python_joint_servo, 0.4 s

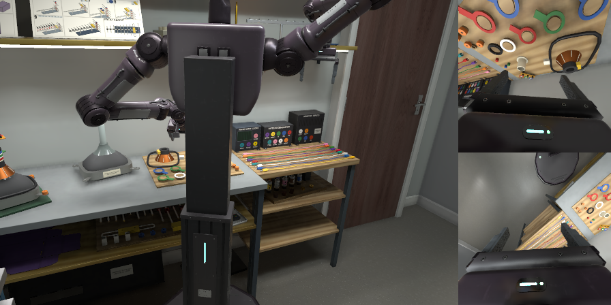R joints 28 134 -5 135 -77 47 139, 286 -363 505, 0 0 -100, 19 98 0, 110. L joints -21 46 -19 127 -12 -58 58, 410 212 174, 57 -1 -82, 3 100 0, 110. Torso joints 899. Base. Camera -996 -154 661, 93 10 -36, 11 -99 3
right.servo_j([0.482, 2.347, -0.082, 2.356, -1.342, 0.814, 2.421])
right.gripper.move(0.110)
left.servo_j([-0.375, 0.803, -0.332, 2.213, -0.217, -1.017, 1.013])
left.gripper.move(0.110)
torso.move(0.899)
base.move(0.000, 0.000, 0.000)

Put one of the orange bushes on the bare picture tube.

right.servo_j([0.480, 2.347, -0.082, 2.356, -1.342, 0.813, 2.421])
left.servo_j([-0.375, 0.804, -0.332, 2.213, -0.216, -1.016, 1.013])
base.move(0.004, 0.000, -0.021)
